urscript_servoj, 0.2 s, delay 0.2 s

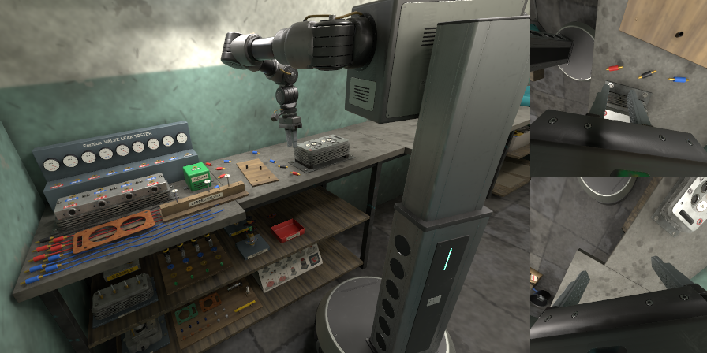R joints 123 35 -127 123 -62 14 -158, 450 -259 1102, 0 0 -100, 48 88 0, 110. L joints 91 33 -117 108 -65 2 88, 443 237 933, -15 -4 -99, 96 25 -16, 32. Torso joints 837. Base. Camera -598 597 1341, 87 -19 -45, -24 -97 -6
servoj([2.1491, 0.6065, -2.2141, 2.1516, -1.0775, 0.2424, -2.7641]) # right
rq_move(0) # right
servoj([1.5960, 0.5758, -2.0334, 1.8846, -1.1387, 0.0412, 1.5300]) # left
rq_move(180) # left
set_torso([0.837])
set_base([0.000, 0.000, 0.0000])

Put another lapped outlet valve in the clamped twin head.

servoj([2.1509, 0.6061, -2.2134, 2.1531, -1.0785, 0.2432, -2.7622]) # right
servoj([1.6276, 0.8687, -2.0797, 2.0416, -1.1544, -0.0636, 1.3865]) # left
